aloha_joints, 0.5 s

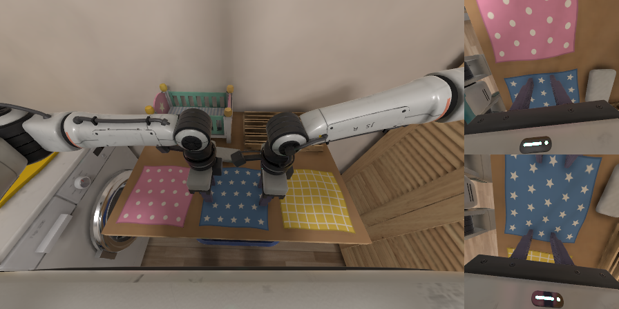R joints 101 29 -114 121 -91 70 4, 345 -96 10, 0 0 -100, 100 -6 0, 46. L joints 80 28 -91 116 80 -89 -5, 356 70 10, 0 0 -100, 100 -6 0, 45. Torso joints 391. Base. Head 0 52. Camera 145 0 465, 62 0 -79, 0 -100 0
[1.397, 0.488, -1.589, 2.032, 1.389, -1.550, -0.081, 0.35, 1.764, 0.511, -1.982, 2.117, -1.588, 1.216, 0.064, 0.36, 0.391, 0.000, 0.000, 0.000, 0.000, 0.908]

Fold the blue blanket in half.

[1.395, 0.489, -1.590, 2.033, 1.386, -1.548, -0.080, 0.35, 1.777, 0.505, -2.000, 2.115, -1.585, 1.198, 0.062, 0.36, 0.391, 0.000, 0.000, 0.000, 0.000, 0.908]
